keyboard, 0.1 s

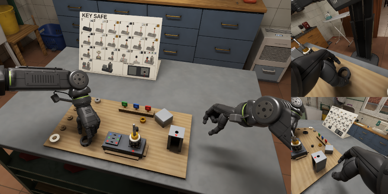R 195 497 390, -40 91 -7, -19 0 98, 19, tips 12 17 105, 13 61 105, 5 36 62, -8 34 55, -17 32 50. L -221 591 420, -22 95 -22, -69 0 72, 31, tips 13 -9 104, 13 -69 106, 5 -37 62, -8 -34 55, -18 -33 50. Base. Camera 638, 0 69 73, 100 1 0

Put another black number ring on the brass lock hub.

L> f5
